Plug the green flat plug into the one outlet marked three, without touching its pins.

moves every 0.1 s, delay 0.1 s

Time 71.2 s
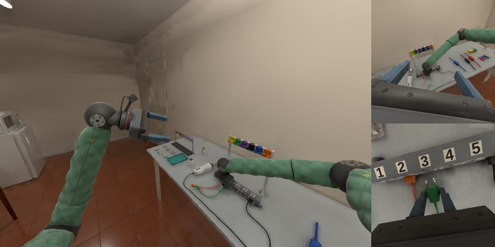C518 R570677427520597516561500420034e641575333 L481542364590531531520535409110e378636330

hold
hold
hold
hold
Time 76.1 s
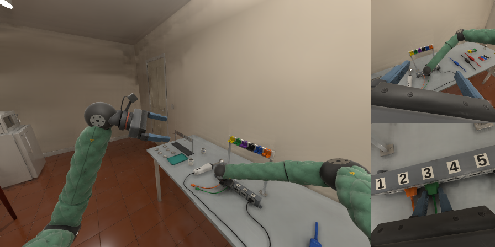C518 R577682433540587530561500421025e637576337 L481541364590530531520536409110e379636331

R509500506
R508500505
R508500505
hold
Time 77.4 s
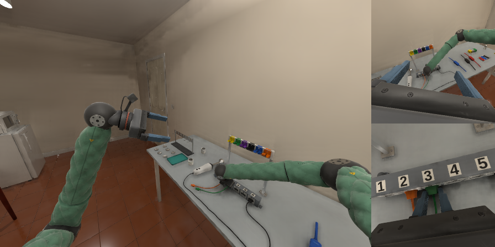C518 R578682433540586531561500421025e637576337 L481541364590531531520535409110e378636330

hold
R499500498
R500500498499500501511
hold
R500500498500500500500
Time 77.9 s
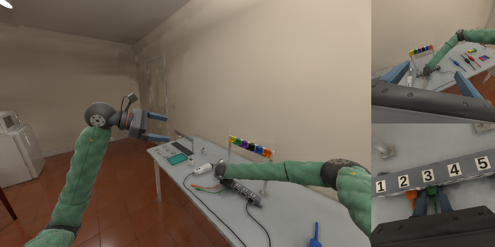C518 R578682433540587531561500421025e637576337 L481541364590530531520536409110e378636331

hold
R499497499
R496487497 L499498498
R493476493500500500514e496491504
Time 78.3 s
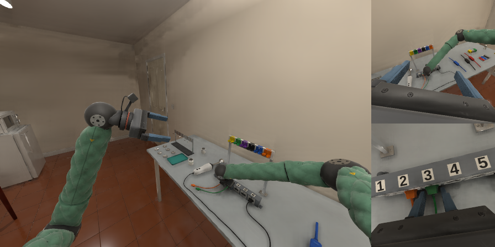C518 R578682433540586531561500421036e637576337 L481541364590531531520535409110e378635330

R487465488e498484503
R482460485500500500514e499484502 L500499498
R480458484e497485503 Le503504499
R481463484499500500505e495487504
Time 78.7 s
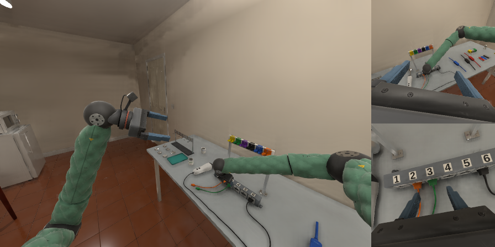C518 R571665428540586531561500421065e639567336 L481540364590530531520536409110e378634331

R485471488
R490481492
R496491496
hold
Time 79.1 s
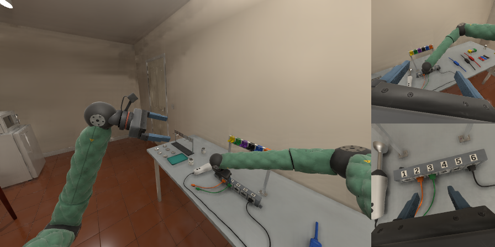C518 R566656424540587531561500421070e639562336 L481541364590530531520536409110e379635331

hold
R500498499
hold
hold
R500498498
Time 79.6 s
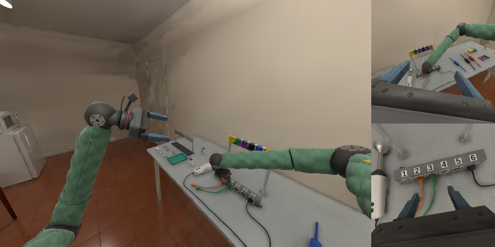C518 R566656424540587530561500421070e639562336 L481541364590530531520535409110e378635331

hold
hold
hold
hold
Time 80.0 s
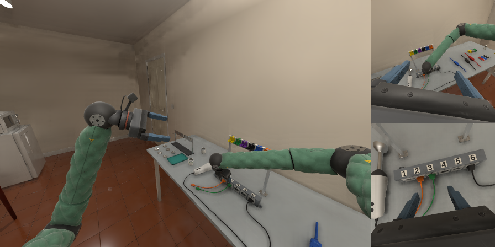C518 R566655424540587530561500421070e639562336 L481541364590530531520536409110e378635331

hold
hold
hold
hold
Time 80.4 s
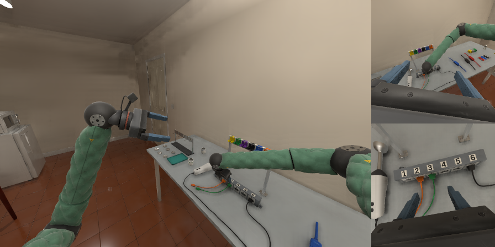C518 R566655424540587530561500421070e639562336 L481541364590530531520535409110e378635331

done
